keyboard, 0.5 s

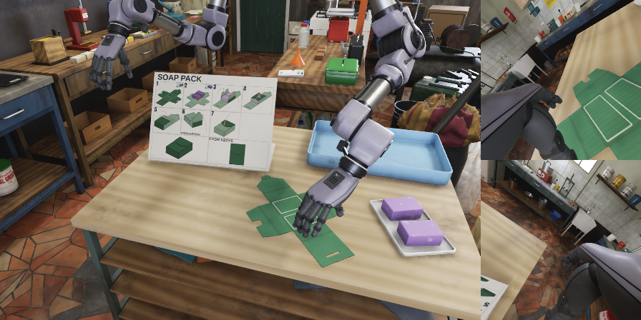R -396 342 1047, 0 100 0, -38 0 -93, 96, tips 15 -12 123, 26 105 124, 5 106 125, -16 106 122, -40 102 103. L 185 547 611, 1 100 -4, 92 1 39, 96, tips 15 12 123, 26 -105 124, 5 -106 125, -16 -106 122, -40 -102 103. Base. Camera 1467, -1 53 85, 100 1 0

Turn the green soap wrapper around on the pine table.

L> a1 f44 x4 thumb 0 -6 1 index 0 4 1 middle 0 3 0 ring 0 3 0 little 0 2 1
